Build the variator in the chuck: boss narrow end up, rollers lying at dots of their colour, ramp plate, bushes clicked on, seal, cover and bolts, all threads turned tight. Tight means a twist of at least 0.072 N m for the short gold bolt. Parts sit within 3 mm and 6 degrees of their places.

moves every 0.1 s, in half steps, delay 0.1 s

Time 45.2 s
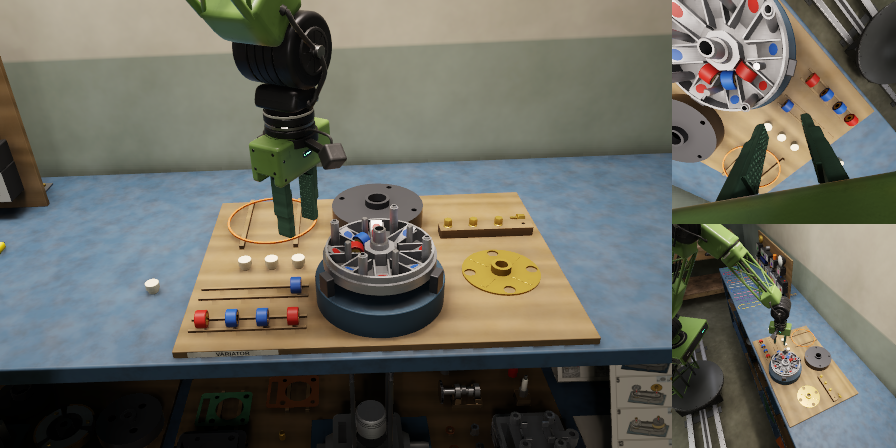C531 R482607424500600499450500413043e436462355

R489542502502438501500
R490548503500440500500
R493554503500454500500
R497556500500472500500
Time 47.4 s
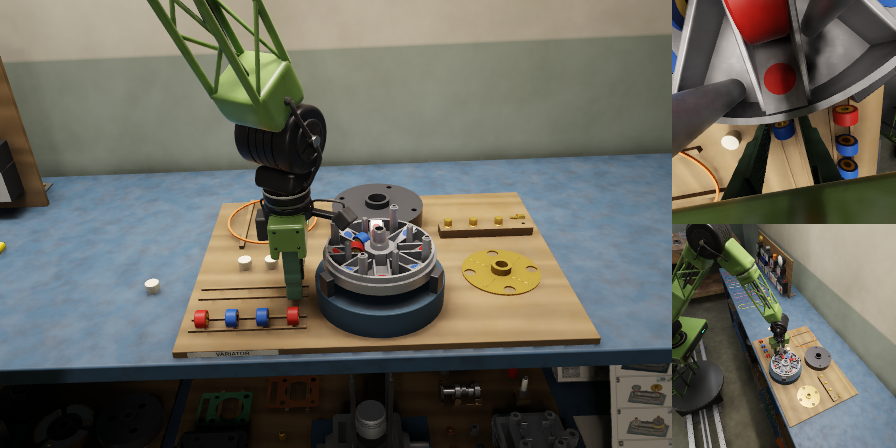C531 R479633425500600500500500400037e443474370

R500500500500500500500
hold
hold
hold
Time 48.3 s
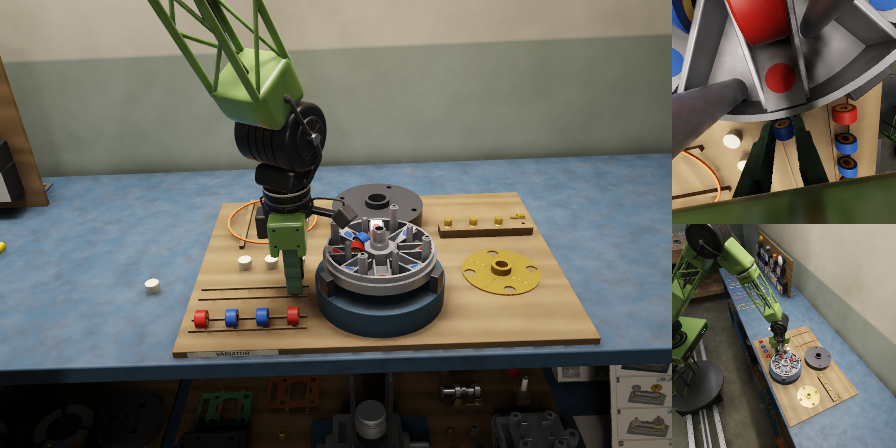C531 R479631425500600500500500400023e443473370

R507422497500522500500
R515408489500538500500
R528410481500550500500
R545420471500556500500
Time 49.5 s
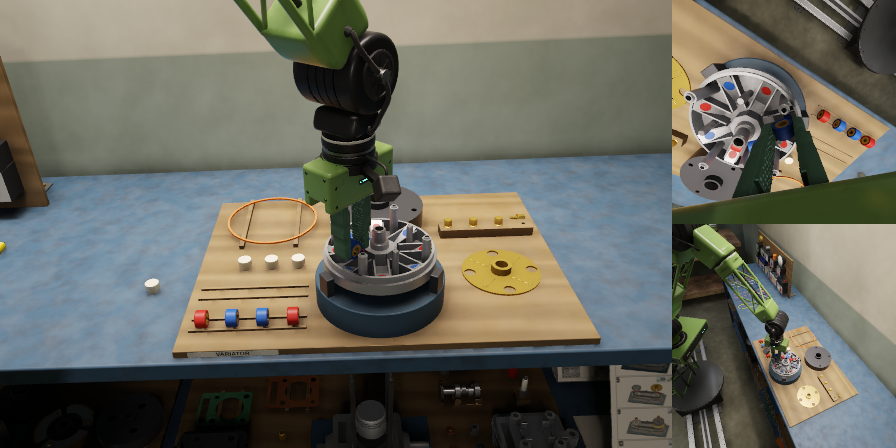C531 R500610412500600500429500429023e446463350

hold
hold
hold
R500502500
R500504500
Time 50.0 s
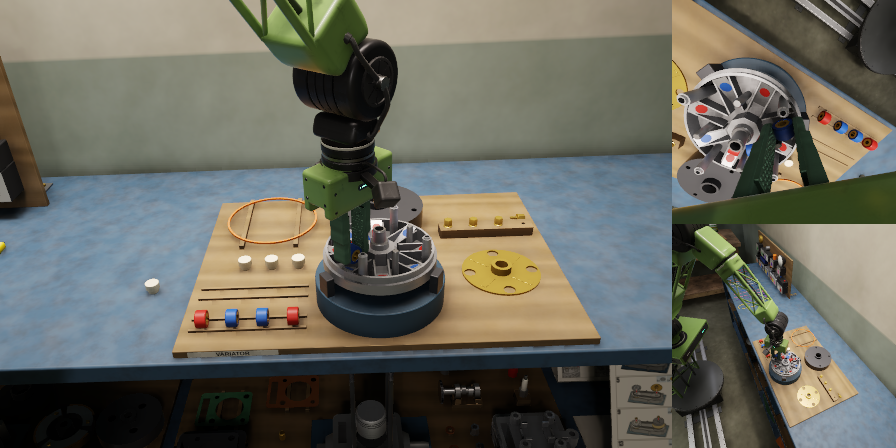C531 R500611411500600500429500429023e447464351

R500506500
R500508500
R500508500
R500508500
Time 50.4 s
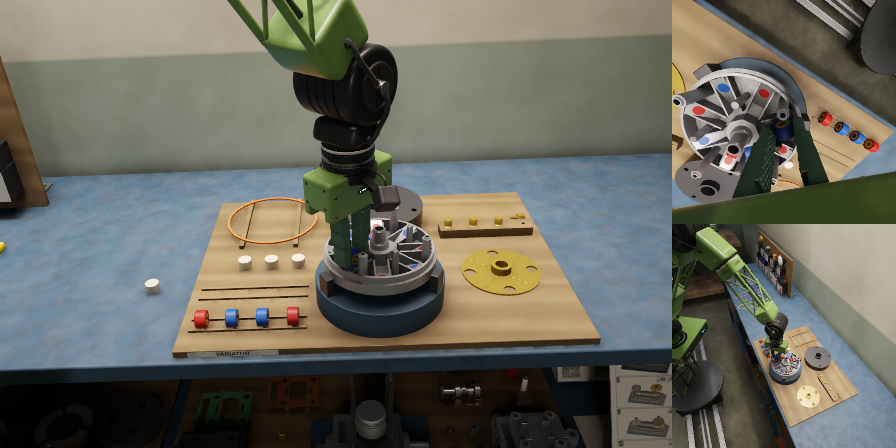C531 R500612411500600500430500429023e448465352

R500506500
hold
hold
R500500500500500500510
R500500500500500500506
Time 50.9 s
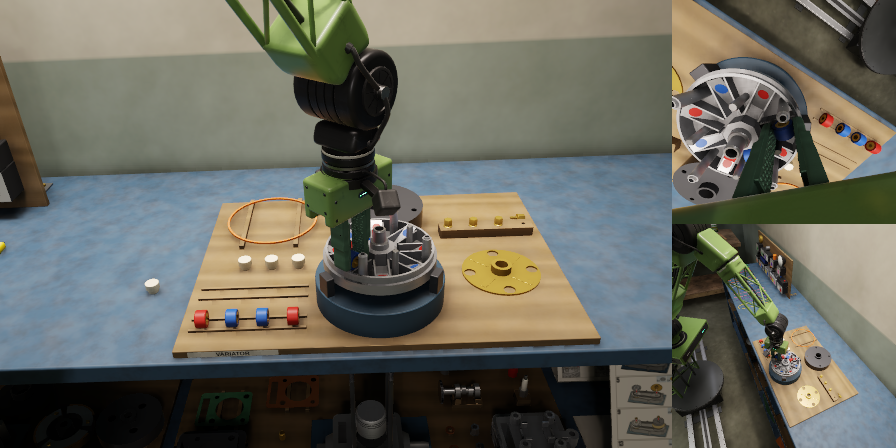C531 R500613411500600500430500429023e448465352

hold
hold
R500498500500500500510
R500496500
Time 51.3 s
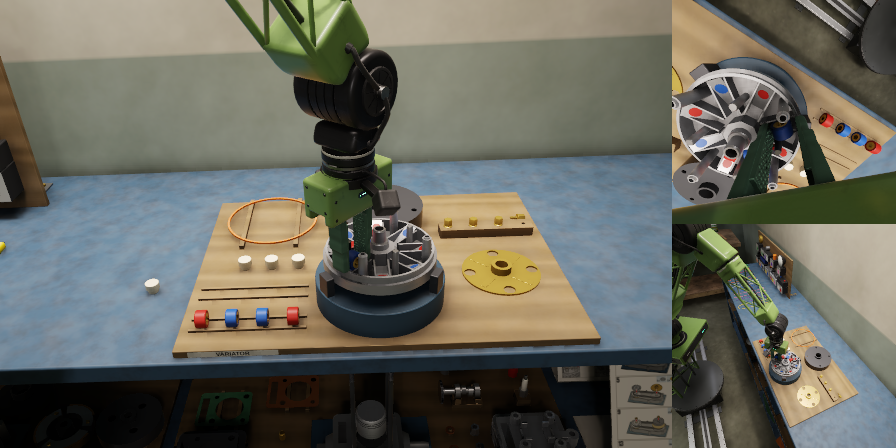C531 R500613411500600500430500429029e448465352

R500494500
R500488500
R499478502
R496464499500494500500
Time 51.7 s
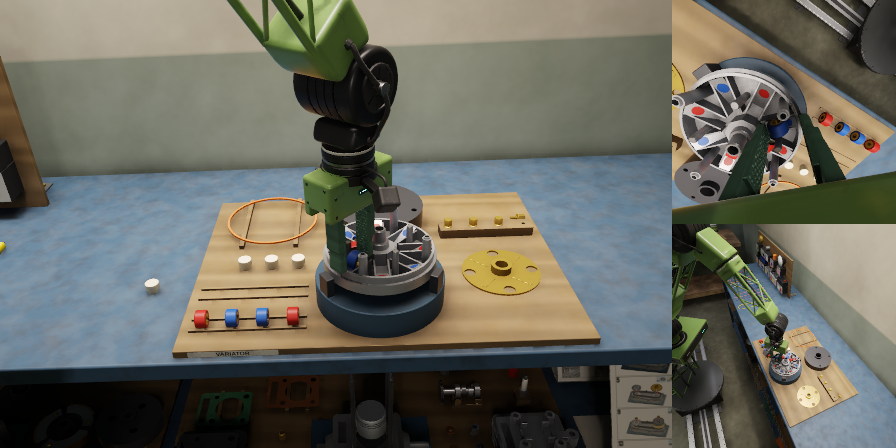C531 R500612412500600500430500429039e448465351

R490456497500486500500
R473462493500476500500
R454480492500466500503
R439510489500454500500
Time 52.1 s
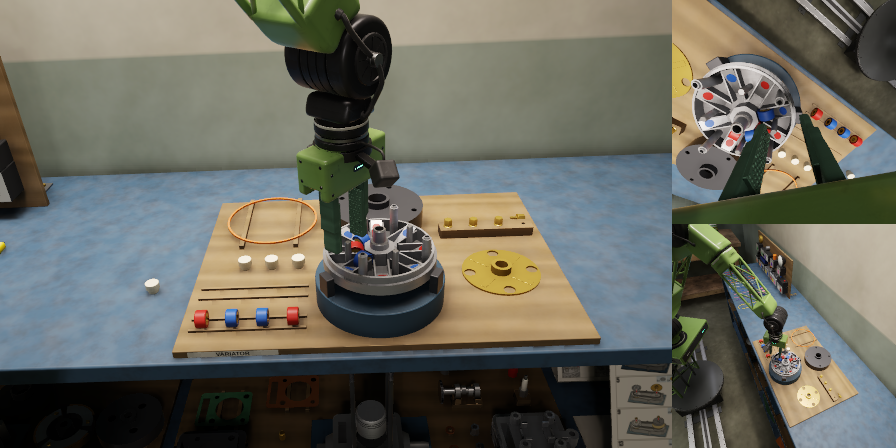C531 R497604411500600500437500422039e443461347

R435534488500444500500
R441554487499440502500
R450566491499442502500
R467570494500452500500
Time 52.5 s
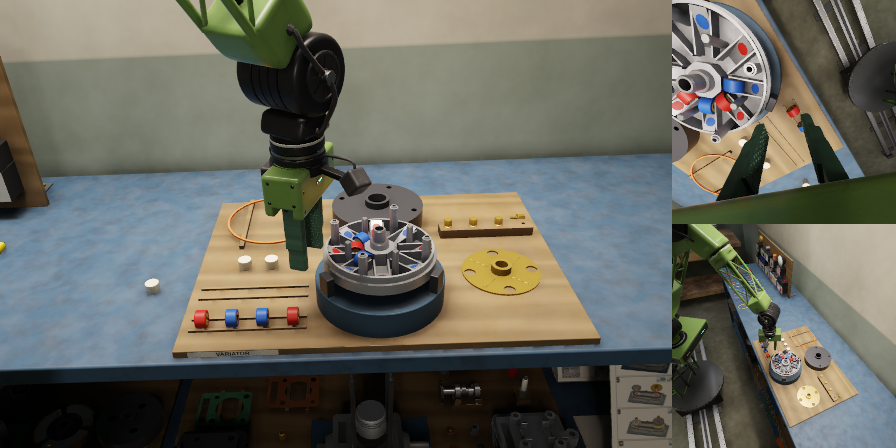C531 R484610408500600500471500404042e438459348

R481564496500466500500
R492548497500482500500
R497530500
R500512500
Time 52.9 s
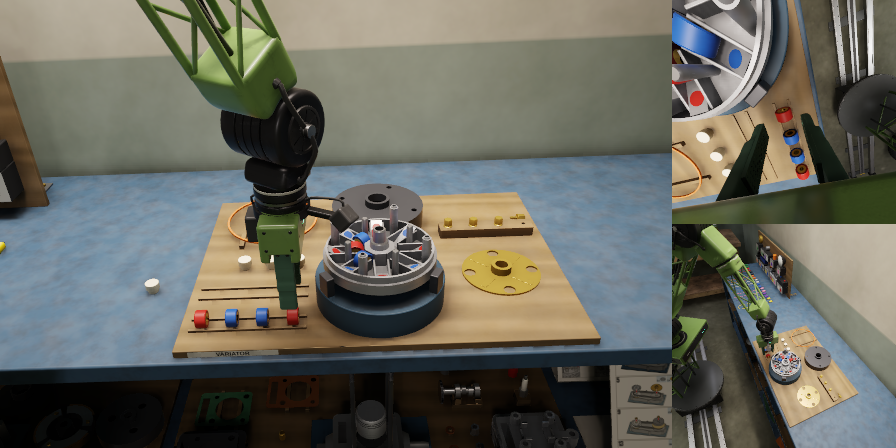C531 R479623407500600500498500400042e441464355

hold
R500500500
hold
hold
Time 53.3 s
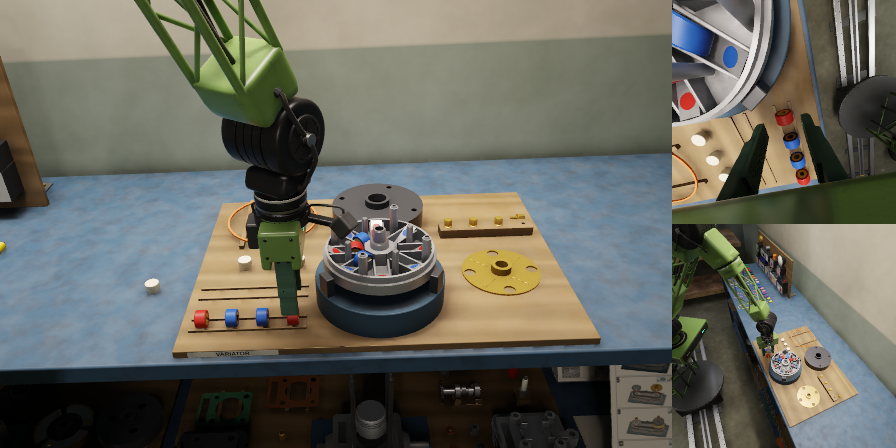C531 R479625407500600500498500400042e441465356

R500508500500500500497
R500518500500500500494
R500528500
R500532497
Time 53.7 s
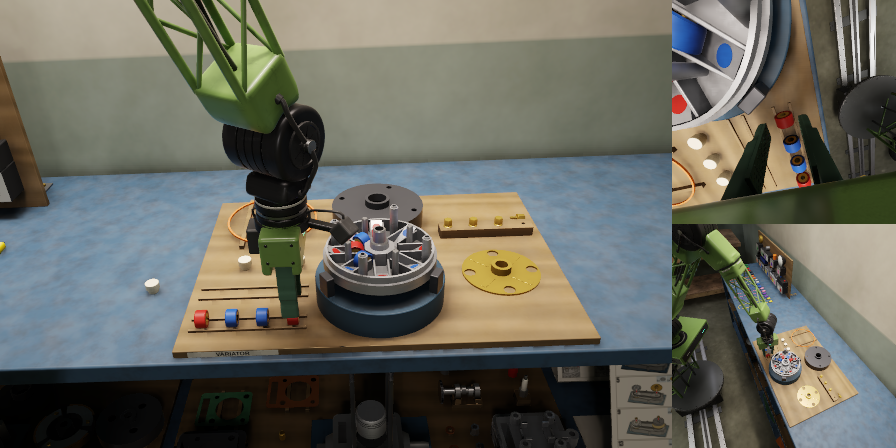C531 R479627408500600500498500400036e442466358

R500528500
R500518500
R500508500
R500504500
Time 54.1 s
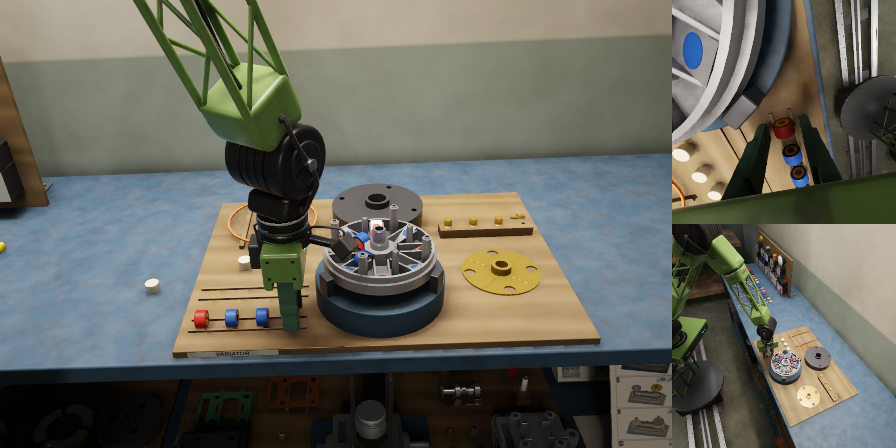C531 R479632407500600500498500400036e445469361

hold
hold
R500500500500498500463
hold
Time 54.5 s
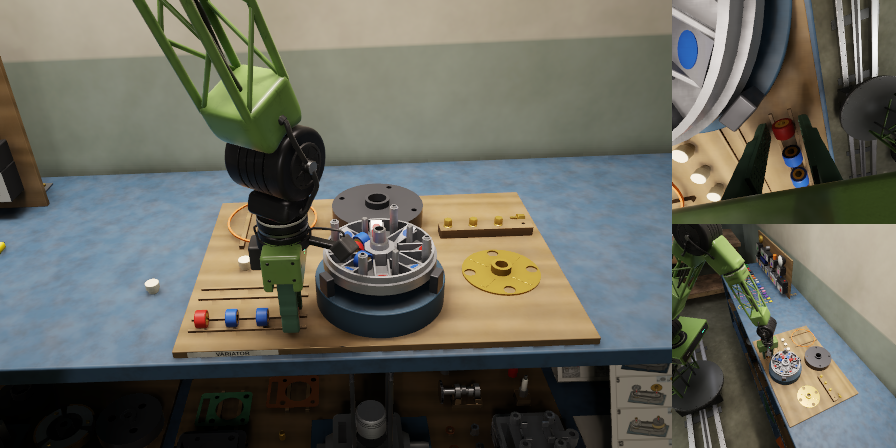C531 R479633407500600500498500400036e445469361

hold
hold
hold
hold
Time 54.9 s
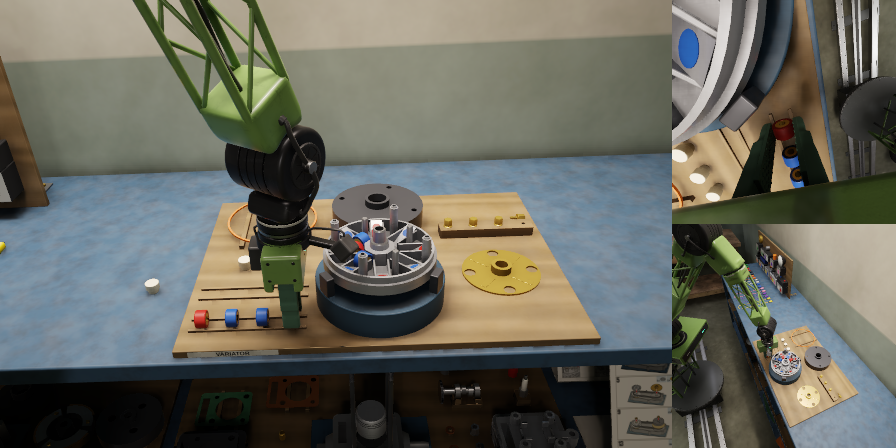C531 R479633407500600500499500400023e445469361

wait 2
R500484500
R503464500
R510434500
R522412501
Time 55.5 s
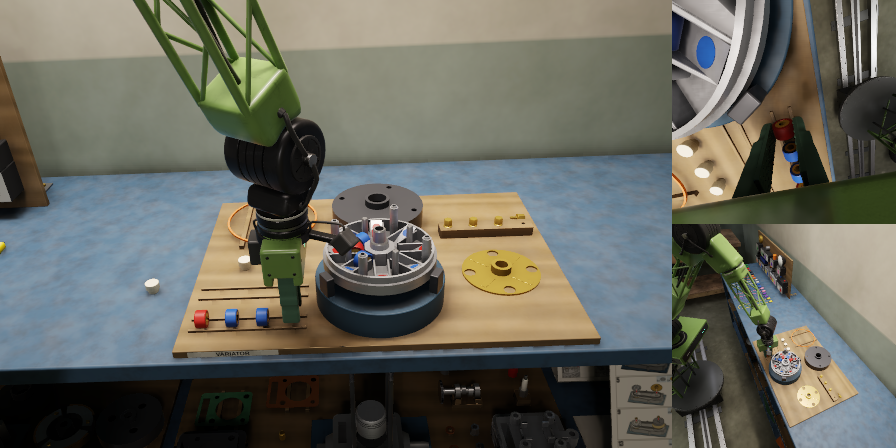C531 R479629407501600500499500400023e443467359

R540404499
R559408500
R576422500
R586434500500498500500
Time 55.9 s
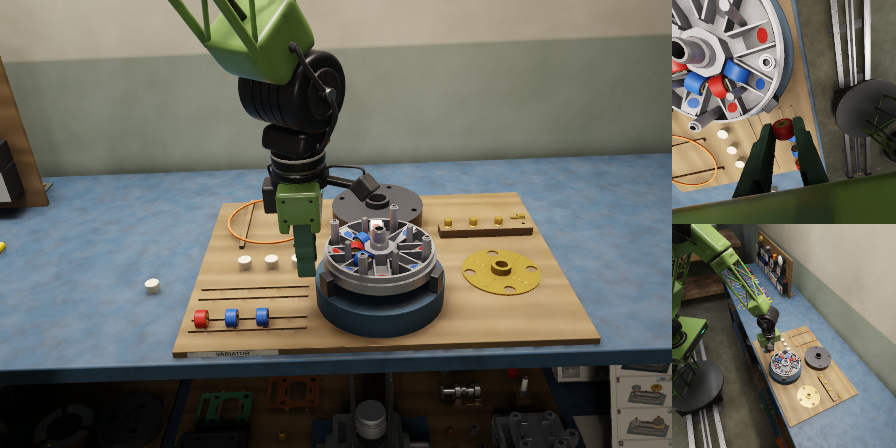C531 R487610407500600500499500400023e440460348

R589462500
R580490501
R556526501
R532550501
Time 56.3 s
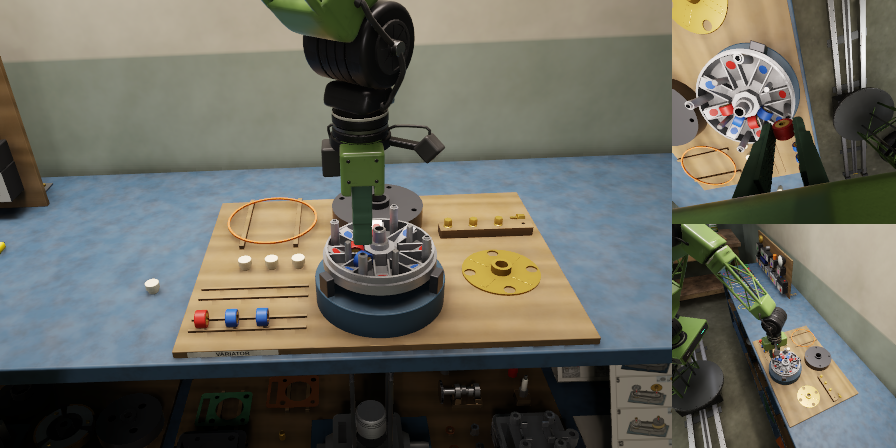C531 R505601407500600500500500400023e446461344

R513552502
R504536501
R500516497
R498506499
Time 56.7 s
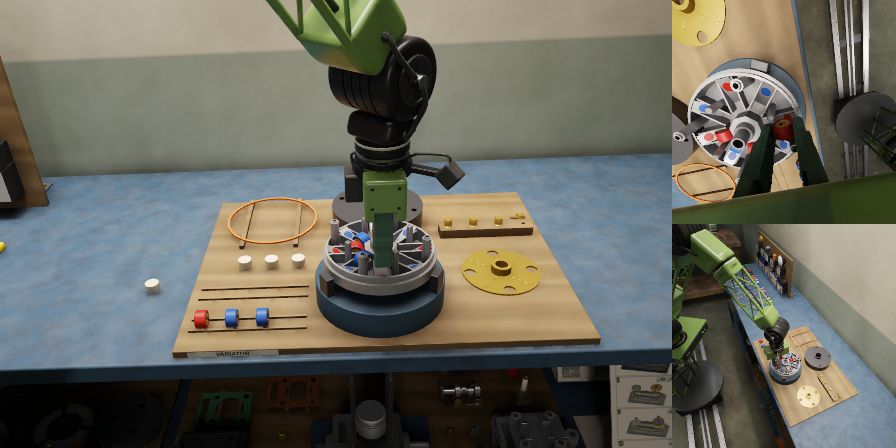C531 R510610408500600500500500400023e452465349

hold
hold
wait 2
R500504500
R500508500
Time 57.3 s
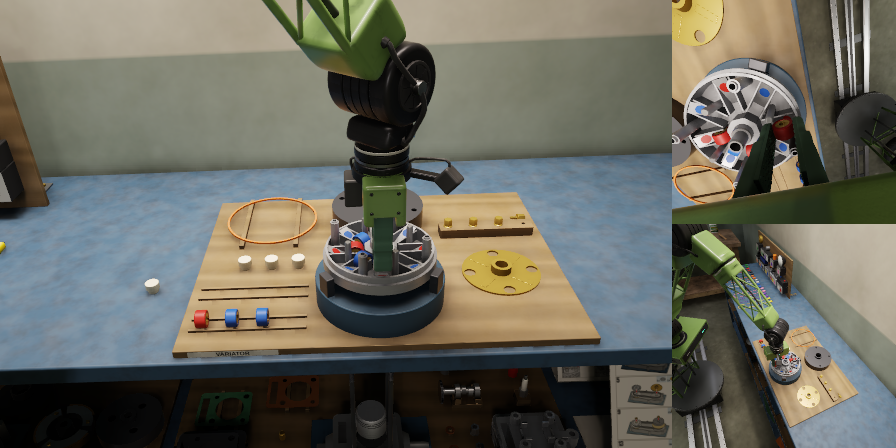C531 R509611407500600500500500400023e452466349

R500510500
R500510500
R500508500
hold
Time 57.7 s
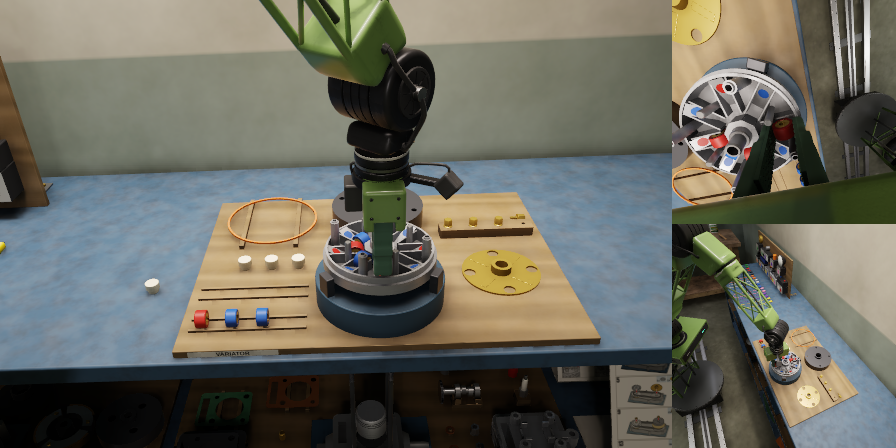C531 R509613407500600500500500400023e453466350

hold
R500500500500498500510
R500500500500498500506
hold
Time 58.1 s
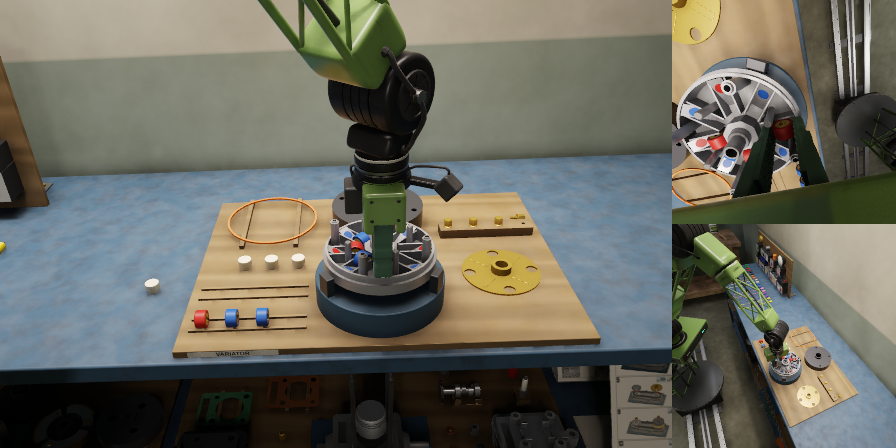C531 R509613407500600500500500400027e453467350

hold
R500500500500500500510
R500498500
R500494500
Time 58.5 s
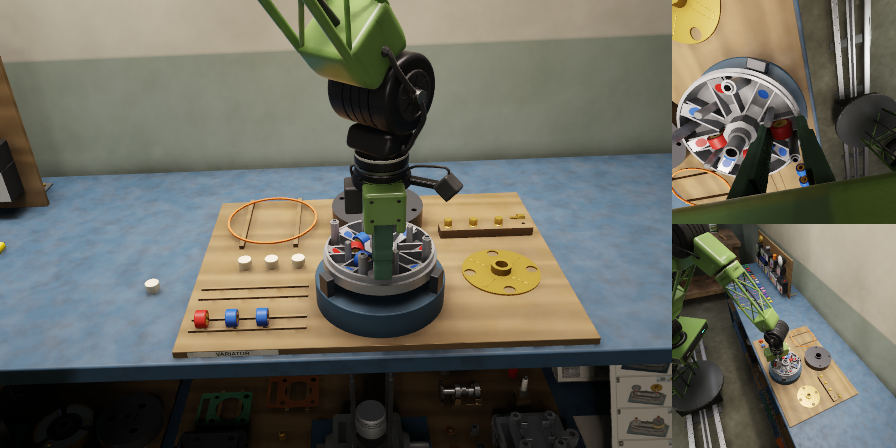C531 R509613407500600500500500400033e453467350

R500486500
R498476499
R488462499
R474454499
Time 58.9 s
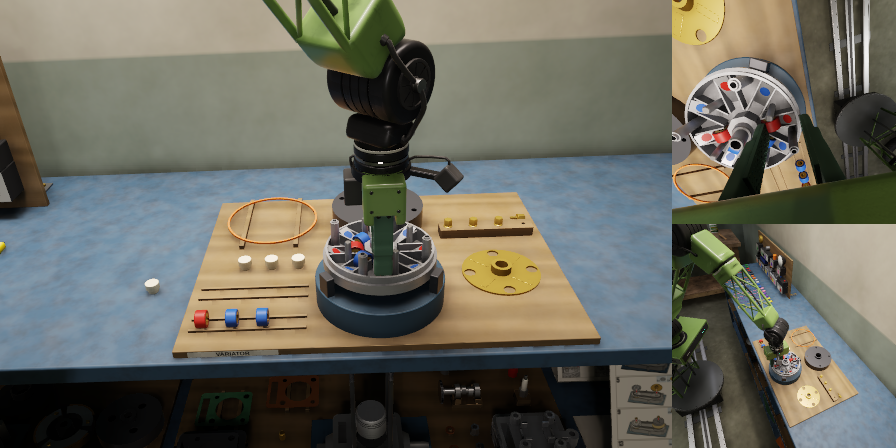C531 R509609407500600500500500400039e452465349

R443468501500502500500
R416494501500502500503
R400516502
R397532500499502502500
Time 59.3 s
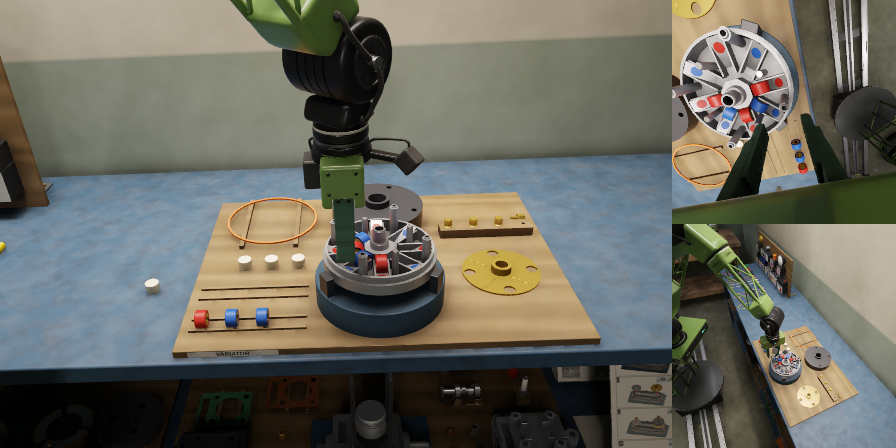C531 R492606407501600500500500400042e441459346

R401546501
R408556501
R424560500
R441560500502502501500
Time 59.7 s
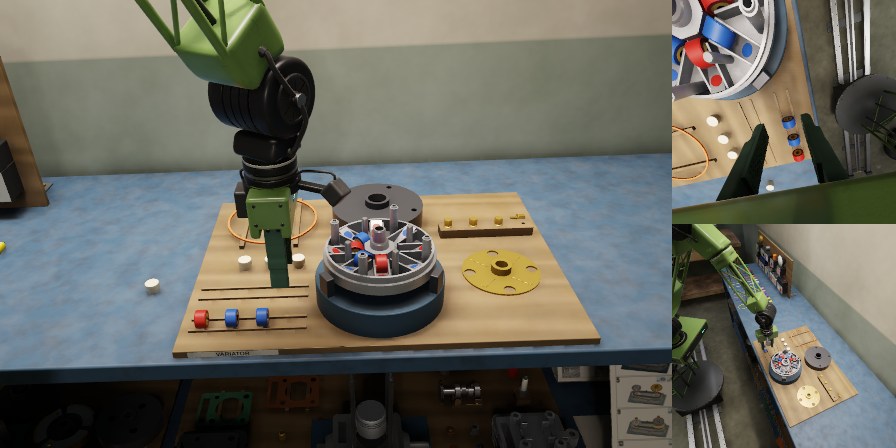C531 R475615407500600500499500400042e435459350

R467550498
R488534499
R497518500
hold
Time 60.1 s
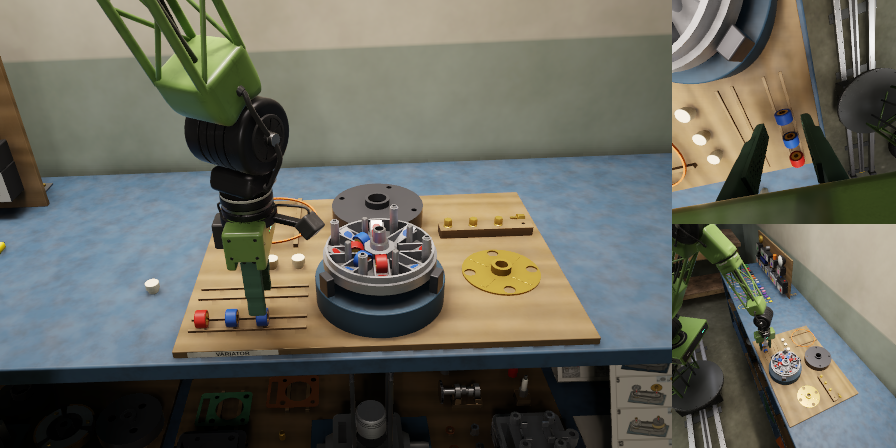C531 R469625407500600500498500400042e435462356

hold
hold
hold
R500506500500500500497
R500516500500498500494
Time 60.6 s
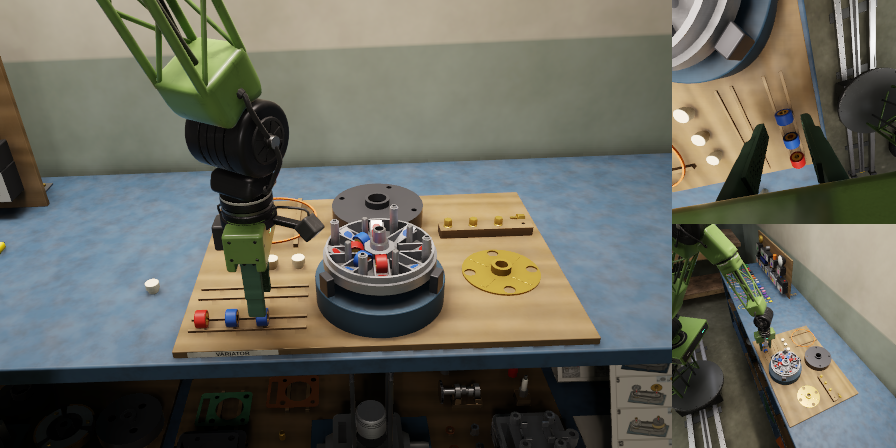C531 R468625407500600500498500400042e436463357

R500528500
R500534500
R500528500500498500500
R500518500
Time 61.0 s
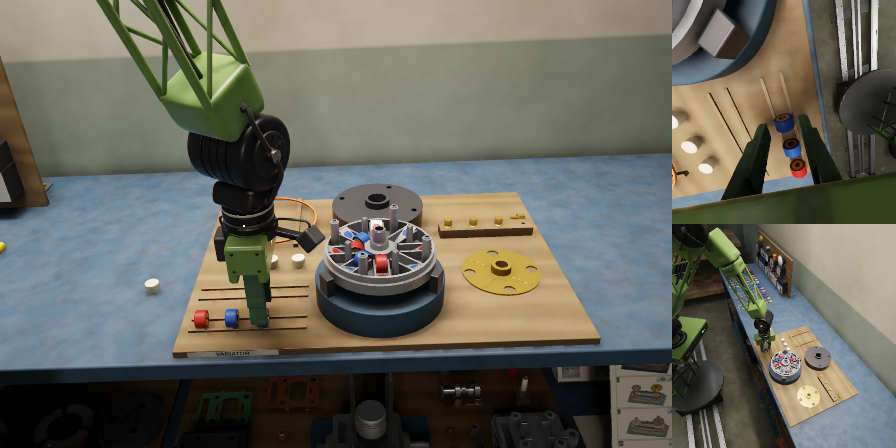C531 R469630408500600500499500400036e438466360

R498508499
R500506500
hold
R500500500500500500463
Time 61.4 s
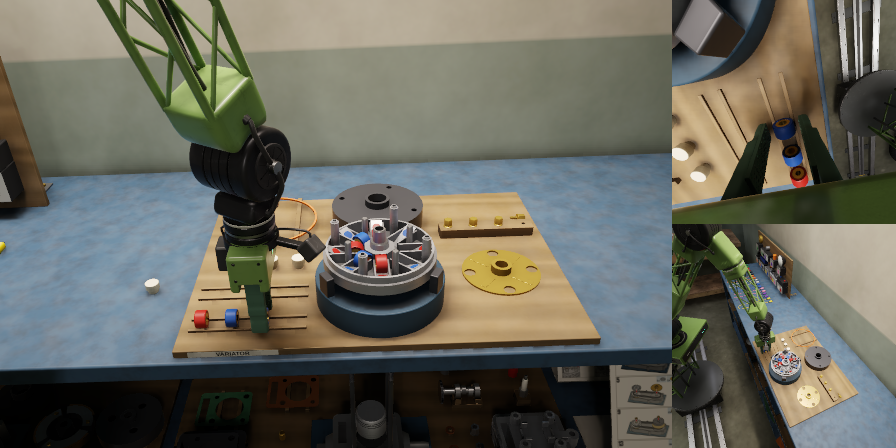C531 R468633407500600500500500400036e439467362

R500500500
hold
hold
hold
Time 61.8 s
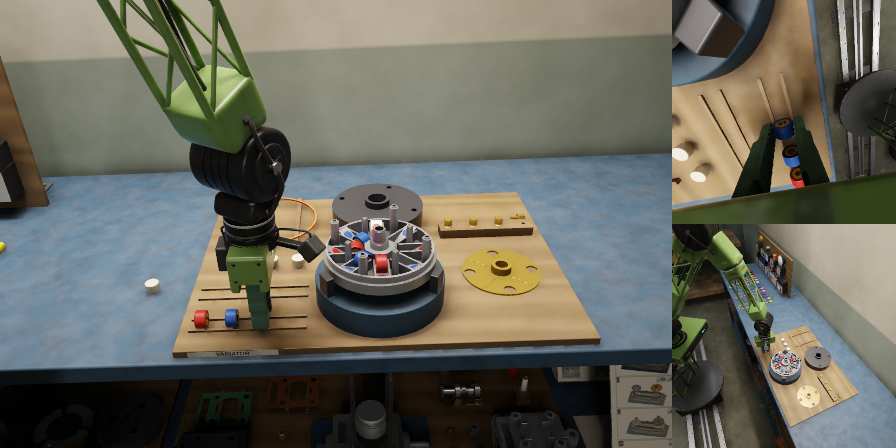C531 R468633407500600500500500400024e439467362

hold
hold
hold
R500488500
R504472501500496500500
